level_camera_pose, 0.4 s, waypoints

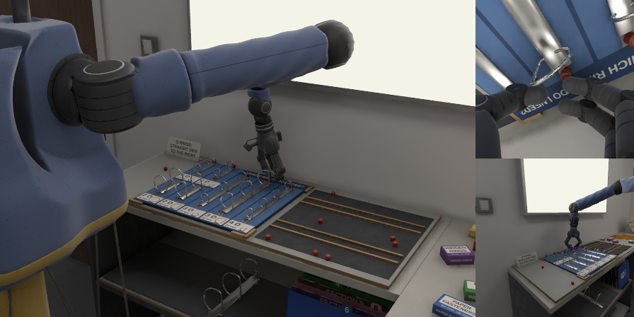R 119 770 1794, 20 98 7, -34 0 94, 15, tips 0 -20 159, 15 19 161, -15 16 159. Base. Camera 1599, 0 36 93, 100 1 0
R530693699520598507466500594015t500500500i500500500m500500500 B500500500

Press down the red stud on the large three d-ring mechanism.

R531694698516599506466500594015i500499500m500502501
